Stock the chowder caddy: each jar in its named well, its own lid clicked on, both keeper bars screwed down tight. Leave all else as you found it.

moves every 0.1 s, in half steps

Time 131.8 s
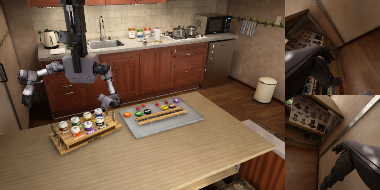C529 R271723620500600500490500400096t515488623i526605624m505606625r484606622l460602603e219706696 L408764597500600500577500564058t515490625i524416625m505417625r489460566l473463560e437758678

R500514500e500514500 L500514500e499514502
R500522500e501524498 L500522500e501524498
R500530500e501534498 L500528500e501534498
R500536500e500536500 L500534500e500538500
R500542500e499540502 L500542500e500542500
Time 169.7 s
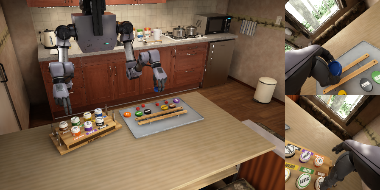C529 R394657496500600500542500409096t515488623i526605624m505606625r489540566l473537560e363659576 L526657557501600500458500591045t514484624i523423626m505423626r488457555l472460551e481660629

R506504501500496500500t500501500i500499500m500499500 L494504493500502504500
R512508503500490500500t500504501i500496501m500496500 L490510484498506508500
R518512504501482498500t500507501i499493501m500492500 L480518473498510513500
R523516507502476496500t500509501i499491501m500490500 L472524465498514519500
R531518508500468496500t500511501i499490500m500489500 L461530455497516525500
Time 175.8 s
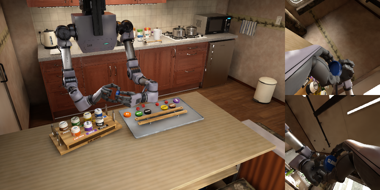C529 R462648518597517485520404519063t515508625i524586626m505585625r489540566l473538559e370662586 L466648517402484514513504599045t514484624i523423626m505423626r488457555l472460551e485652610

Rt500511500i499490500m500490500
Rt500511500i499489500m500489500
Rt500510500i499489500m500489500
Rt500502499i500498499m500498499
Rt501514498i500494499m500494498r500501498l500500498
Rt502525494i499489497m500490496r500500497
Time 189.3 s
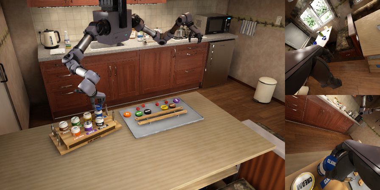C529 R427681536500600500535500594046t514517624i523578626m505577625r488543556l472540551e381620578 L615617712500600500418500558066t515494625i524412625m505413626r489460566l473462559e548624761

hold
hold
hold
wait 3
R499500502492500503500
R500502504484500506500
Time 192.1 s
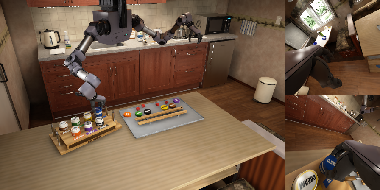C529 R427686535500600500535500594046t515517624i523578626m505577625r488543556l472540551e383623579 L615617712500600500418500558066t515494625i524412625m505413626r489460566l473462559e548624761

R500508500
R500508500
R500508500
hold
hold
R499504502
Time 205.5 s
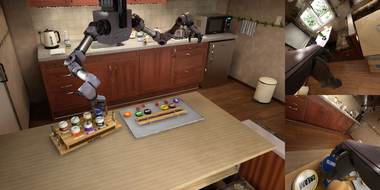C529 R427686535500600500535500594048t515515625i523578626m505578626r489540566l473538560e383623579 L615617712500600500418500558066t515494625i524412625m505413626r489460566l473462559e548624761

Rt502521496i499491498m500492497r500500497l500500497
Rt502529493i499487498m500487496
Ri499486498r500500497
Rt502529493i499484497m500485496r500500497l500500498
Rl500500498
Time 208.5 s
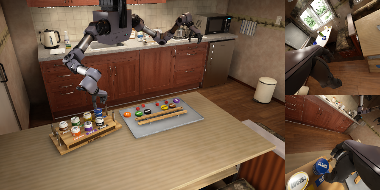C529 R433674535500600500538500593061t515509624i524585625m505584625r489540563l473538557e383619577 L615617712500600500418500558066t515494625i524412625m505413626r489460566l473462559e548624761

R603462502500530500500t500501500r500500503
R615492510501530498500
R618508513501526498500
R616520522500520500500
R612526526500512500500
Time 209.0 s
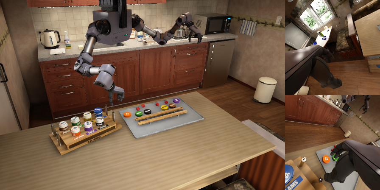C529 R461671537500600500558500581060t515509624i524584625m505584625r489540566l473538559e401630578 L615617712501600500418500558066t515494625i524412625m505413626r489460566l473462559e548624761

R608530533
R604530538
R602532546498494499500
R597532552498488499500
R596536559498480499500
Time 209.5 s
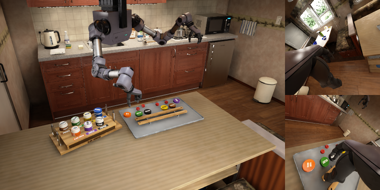C529 R488679547500600500557500582060t515509624i524584625m505584625r489540566l473538559e428640587 L615617712500600500418500558066t515494625i524412625m505413626r489460566l473462559e548624761

R593538561500476500500
R586546565500478500500
R575552562500484500500
R551558546
R528552524498498499500
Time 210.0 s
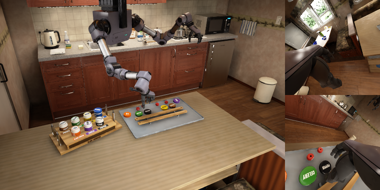C529 R507690561500600501543499590060t515509624i524584625m505584625r489540566l473538559e450641598 L615617712501600501418500558066t515494625i524412625m505413626r489460566l473462559e548624761

R509540509
R503524504
R500512500
R500508500
hold
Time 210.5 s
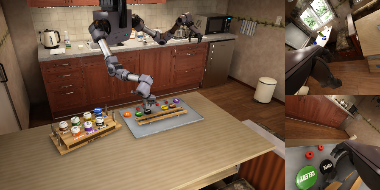C529 R510698563500600500543500590060t515509624i524584625m505584625r489540566l473538559e451641600 L615617712500600500418500558066t515494625i524412625m505413626r489460566l473462559e548624761

hold
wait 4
R499500497
hold
hold
hold
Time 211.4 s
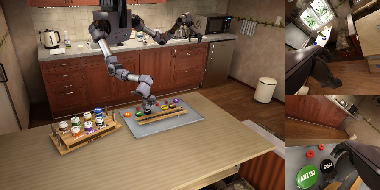C529 R509698562500600500543500590060t515509624i524584625m505584625r489540566l473538559e451641600 L615617712500600500418500558066t515494625i524412625m505413626r489460566l473462559e548624761

R502504501
R503510499
R503518499
R501522498
R500526500
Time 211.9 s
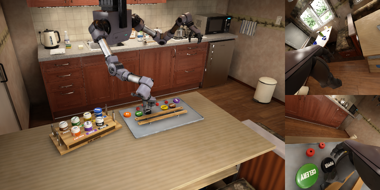C529 R510702562500600500543500590060t515509624i524584625m505584625r489540566l473538559e453640599 L615617712500600500418500558066t515494625i524412625m505413626r489460566l473462559e548624761

R500524500t500502500i500498500m500498500
R500518500t500506500i499494500m500495500
R500512500t500509500i499491500m500492500
R501506498t500511500i499490500m500490500
Rt500503500i500496500m500496500
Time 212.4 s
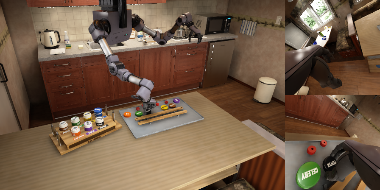C529 R510705562500600500543500590048t515514624i523577625m505578626r489540566l473538559e454639599 L615617712500600500418500558066t515494625i524412625m505413626r489460566l473462559e548624761

Rt501510499i500497500m500497499r500500499l500500499
Rt502522496i499492499m500493498r500500497l500500497
Rt502530493i499488498m500489496
Rm500488497r500500497
R499498502t502529493i499484497m500485496r500500497l500500498
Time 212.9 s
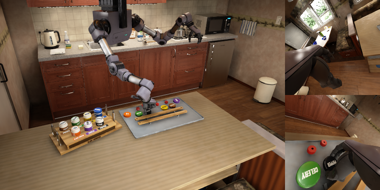C529 R510705562500600500543500590046t514517624i523577625m505578625r489540562l473538556e454638599 L615617712500600500418500558066t515494625i524412625m505413626r489460566l473462559e548624761

R497484501l500500498
R495466497t503529493r500500497l500500498
R484440486r500501497l500501498
R470422479500504500500
R452420466500512500500t504529493r500501497l500501498
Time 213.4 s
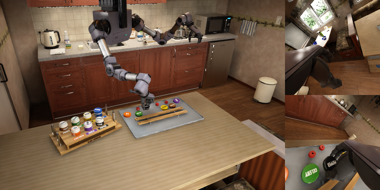C529 R506692559501600499545500589046t514517624i523577625m505578625r488541558l473539554e448641598 L615617712500600500418500558066t515494625i524412625m505413626r489460566l473462559e548624761

R435428456502522501500
R423442448502528501500
R416452443502532501500r500501499l500501498
R411464440502534501500
R410470438500534500500
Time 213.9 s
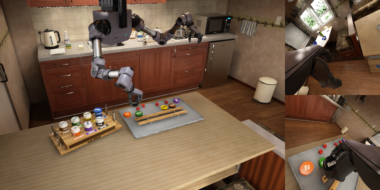C529 R485679546500600500567500574046t515516624i523577625m505578625r488542556l472540551e424641588 L615617712500600500418500558066t515494625i524412625m505413626r489460566l473462559e548624761

R410476438500534500500
R410478438501534498500
R410480438501534498500
R410480438500534500500
R411482440500534500500
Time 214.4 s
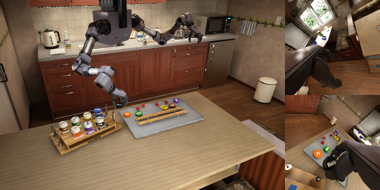C529 R464674532500600500585500553046t515516624i523577625m505578625r488542556l472540551e395629579 L615617712500600500418500558066t515494625i524412625m505413626r489460566l473462559e548624761

R410484438500534500500
R408488437500534500500
R412496438500532500500
R416512443500524500500
R425526449500516500500
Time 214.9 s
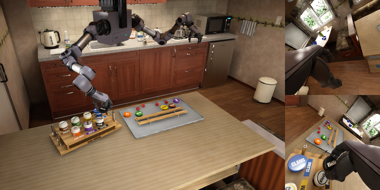C529 R439673515500600500596500527046t515516624i523577625m505578625r488542556l472540551e379613576 L615617712500600500418500558066t515494625i524412625m505413626r489460566l473462559e548624761

R453540469
R476546484
R495538497
R500522500
hold
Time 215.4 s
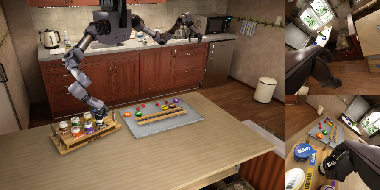C529 R434681512500600500597500525046t515516624i523577625m505578625r488542556l472540551e382617576 L615617712500600500418500558066t515494625i524412625m505413626r489460566l473462559e548624761

hold
hold
hold
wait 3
R504500502497500507500
R508502502494500517500
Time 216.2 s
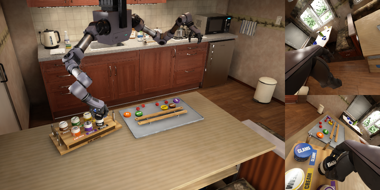C529 R434681512498600499597502525046t515516624i523577625m505578625r488542556l472540551e382617576 L615617712500600500418500558066t515494625i524412625m505413626r489460566l473462559e548624761

R512504503494500522500
R512506503495500520500
R506506501495500515500
R502508501498500510500
R496506498
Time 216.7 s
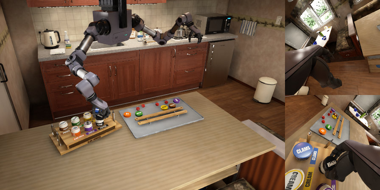C529 R435683512483598496595518525046t515516624i523577625m505578625r488542556l472540551e386622577 L615617712500600500418500558066t515494625i524412625m505413626r489460566l473462559e548624761

R492506498
R490504498500500496500
R492504498502500490500
R492502498505500485500
R493504497505500480500
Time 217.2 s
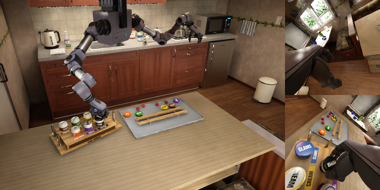C529 R434684512489599497596512525046t515516624i523577625m505578625r488542556l472540551e385621577 L615617712500600500418500558066t515494625i524412625m505413626r489460566l473462559e548624761

R496504498505500480500
R500506500503500484500
R502504501502500490500
hold
hold
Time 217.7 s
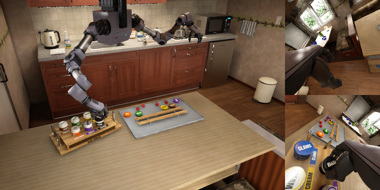C529 R434685512501600500597500525046t515516624i523577625m505578625r488542556l472540551e384619577 L615617712500600500418500558066t515494625i524412625m505413626r489460566l473462559e548624761

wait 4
R500502500
R500504500
R500504500t503523496i499488498m500489498
Rt501508499i500496499m500496499
Rt500499500i500501500m500501500
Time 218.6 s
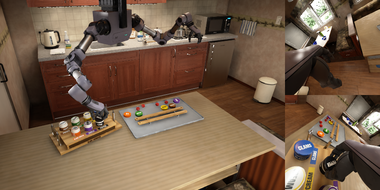C529 R434685512500600500597500525047t515516624i523577625m505578625r488542556l472540551e384620577 L615617712500600500418500558066t515494625i524412625m505413626r489460566l473462559e548624761

hold
Ri500501500m500501500
Rt500500499i500501500m500501500
Rt500498500i500503500m500503500
Rt500493500i501506500m500506500r500499503l500499502
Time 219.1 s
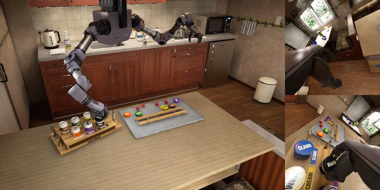C529 R434685512500600500597500525052t515514624i523580625m505580625r488542556l472540551e384620577 L615617712500600500418500558066t515494625i524412625m505413626r489460566l473462559e548624761

Rt500494500r500499505l501498505
Rt500497500i500502500m500502500r500499505l501498507
Rr500499506
Rt500501500r500499505l500500504
Rm500499500r500499504l500500502
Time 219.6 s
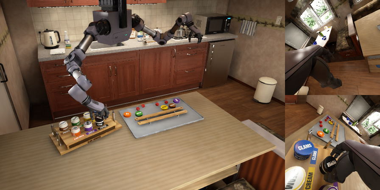C529 R434685512500600500597500525061t515509624i524584625m505584625r489540564l473538558e384620577 L615617712500600500418500558066t515494625i524412625m505413626r489460566l473462559e548624761

hold
R500498500r500500501
R500482500r500500501
R503466499
R506460492
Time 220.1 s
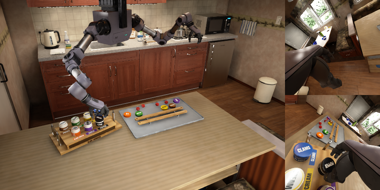C529 R434681512500600499597500525060t515509624i524584625m505584625r489540566l473538559e383618576 L615617712500600500418500558066t515494625i524412625m505413626r489460566l473462559e548624761

R508466488
R506480492
hold
R500500500
hold
Rt500501500
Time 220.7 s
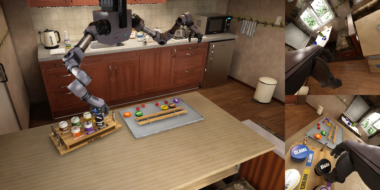C529 R435677510500600500597500525060t515509624i524584625m505584625r489540566l473538559e383616575 L615617712500600500418500558066t515494625i524412625m505413626r489460566l473462559e548624761

Rt516509501i501510499m500504501r500500501
Rt543532494i503528494m500517502r500499516l500499507
Rt554555477i505544485m500544495r499526548l499509530
Rt538571460i505548473m500561479r494577547l491546544
Rt499568456i503527483m500545481r491598519l485576526
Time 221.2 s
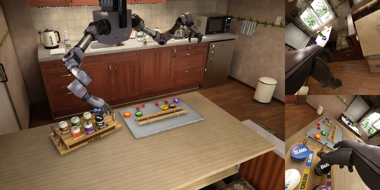C529 R435677510500600500597500525053t572558605i528627612m505626622r488562613l472546589e383616575 L615617712500600500418500558066t515494625i524412625m505413626r489460566l473462559e548624761

Rt486544470i502513489m500522486r493577489l485572501
Rt487518488i501506494m500508492r496535482
Rt494502500i499494506m500497502r499512490
Rt496487509i496464524m500456518r502482511l500498501
Rt488473512i492429529m500409504r507429513l508462513
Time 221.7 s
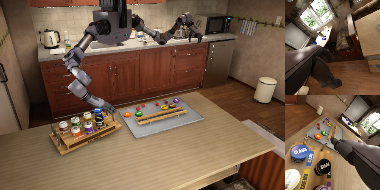C529 R435677510500600500597500525027t559600578i530637604m505647608r480640602l457617591e383616575 L615617712500600500418500558066t515494625i524412625m505413626r489460566l473462559e548624761

Rt477460508i492419516m500405467r508403481l515428495
Rt468456498i495444503m500439454r506424454l514429471
Rt474467493r502467452l508458460
Rt485483495i499492498
Rt493494497i500497499m500499494r500500492
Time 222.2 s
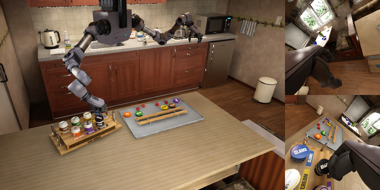C529 R435677510500600500597500525000t524546583i521553626m505544580r489540569l473538566e383616575 L615617712500600500418500558066t515494625i524412625m505413626r489460566l473462559e548624761

Rt498498499m500500495r500500497l500499494
R500510500t498498499i500497499l500500495
R502520501t498499498i500498499
R501528503
R499526502
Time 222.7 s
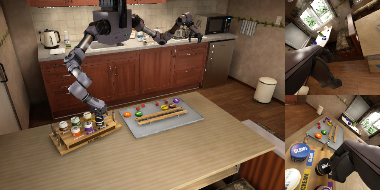C529 R435681510501600500597500525000t521545581i520547624m505544575r489540566l473537559e385618575 L615617712500600500418500558066t515494625i524412625m505413626r489460566l473462559e548624761

R500522500i500498500
R500518500i500498499
R498518499i500501501
R497524501i500501501
R496528500
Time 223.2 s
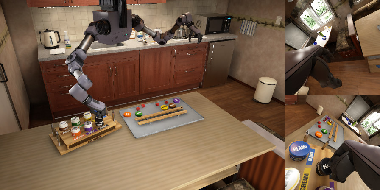C529 R436683510501600500597499525000t521545581i520542623m505544575r489540566l473537559e387620576 L615617712500600500418500558066t515494625i524412625m505413626r489460566l473462559e548624761

R495530502i500504502
R493532501
hold
R492530503i501508503
R490524502
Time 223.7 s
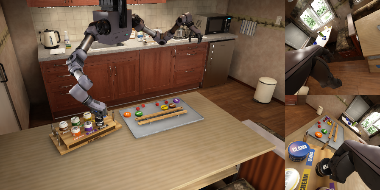C529 R436684510501600501597499525000t521544580i520541622m505544575r489540566l473537559e388620576 L615617711500600500418500558066t515494625i524412625m505413626r489460566l473462559e548624761

R490516502i501509504
R493506501i501509504
R495494502
R498484504500500500500i501509503
R500476500i501506502
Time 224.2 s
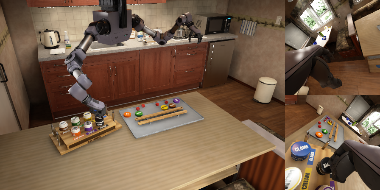C529 R435682510500600500597500525000t521544581i521551626m505544575r489540566l473537559e386619576 L615617712500600500418500558066t515494625i524412625m505413626r489460566l473462559e548624761

R501474498i500499500
R500480500i500495498
R500488500i500494498
R500494500
Ri500498499
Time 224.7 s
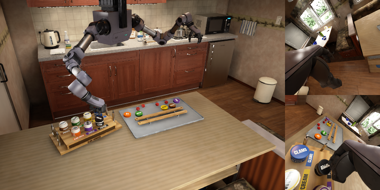C529 R435677510500600500597500525000t521544581i520548625m505544575r489540566l473537559e384616575 L615617712500600500418500558066t515494625i524412625m505413626r489460566l473462559e548624761

Ri500499500
hold
Ri500499500
Rt500500508i501507503m500500504
Rt498491529i502521505m500505522
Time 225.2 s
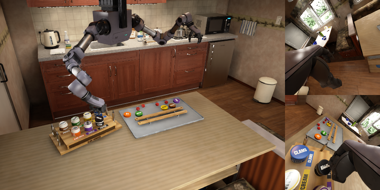C529 R435677510500600500597500525000t521544582i520548625m505544575r489540566l473537559e384616575 L615617712500600500418500558066t515494625i524412625m505413626r489460566l473462559e548624761

Rt495467543i504543504m500528544
Rt495449534i505551498m500552544
Rt496454516m500552528
Rt498471501i502520495m500538508
Rt499488498m500519500
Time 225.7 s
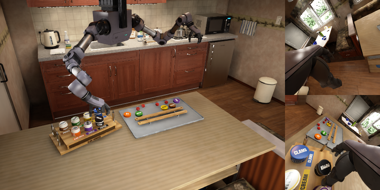C529 R435677510500600500597500525092t515493624i526603625m505598626r489540566l473537559e384616575 L615617712500600500418500558066t515494625i524412625m505413626r489460566l473462559e548624761

Rt500494499
Ri500501500
Rm500501500
hold
hold
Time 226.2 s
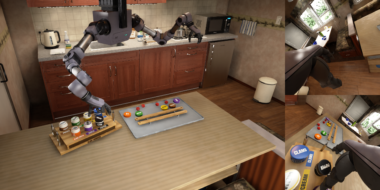C529 R435677510500600500597500525096t515487623i526606624m505607625r489540566l473537559e384616575 L615617712500600500418500558066t515494625i524412625m505413626r489460566l473462559e548624761

Rt500507502i500498501m500497501
Rt500511501i499495501m500493500
Rt500514501i499491501m500490500
Rt500512500i499490500m500489500
Rt500511500i499490500m500489500
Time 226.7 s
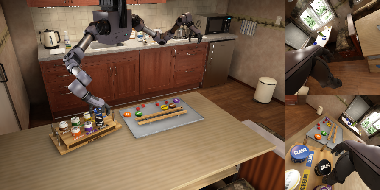C529 R435677510500600500597500525080t515501624i525596626m505597625r489540566l473537559e384616575 L615617712500600500418500558066t515494625i524412625m505413626r489460566l473462559e548624761

Rt500506500i499490500m500489500
Rt500502500i500499500m500494500
Rt500510500i500496500m500497500r500500499
Rt500502500i500499500m500499500r500500499
Rt500502500i500496500m500497500r500501500
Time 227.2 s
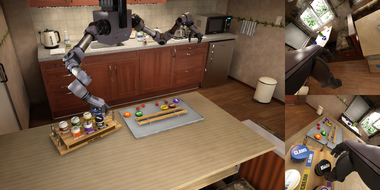C529 R435677510500600500597500525061t515511624i524587626m505586625r489540566l473537559e384616575 L615617712500600500418500558066t515494625i524412625m505413626r489460566l473462559e548624761

Rt500499500i500500499m500499500r500500501
Rt500509499i500496500m500495499r500500499l500500499
Rt500499500i500499500m500498500r500499500l500500501
Ri500497500m500499500l500500501
Rr500500501l500500501
Ri500499500
